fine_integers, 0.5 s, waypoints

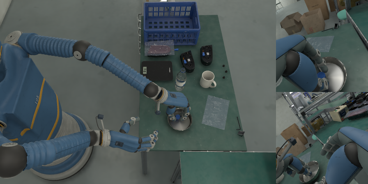R 782 -170 921, 57 67 -47, 76 -64 1, 101, tips 26 11 198, 37 138 199, 7 138 199, -22 138 194. L 979 -54 799, 9 -18 -98, -96 -29 -3, 20, tips 27 -50 197, 41 -94 199, 11 -99 200, -19 -69 90. Camera 797 -665 2124, -4 51 -86, 100 2 -4
78224,-17024,92108,-21582,-10075,-12930,10068,2599,1120,19772,3723,13775,19947,733,13780,19919,-2172,13829,19357,97876,-5405,79909,24321,-18176,2766,2047,2739,-4995,19735,4116,-9377,19915,1130,-9887,20007,-1852,-6911,9029

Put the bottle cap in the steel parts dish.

78211,-17024,92121,-21572,-10074,-12933,10074,2605,1127,19774,3720,13780,19944,740,13794,19906,-2168,13850,19358,97887,-5503,78519,24173,-18398,2833,2364,2744,-4749,19741,4118,-9584,19923,1088,-10094,20013,-1851,-6921,9032
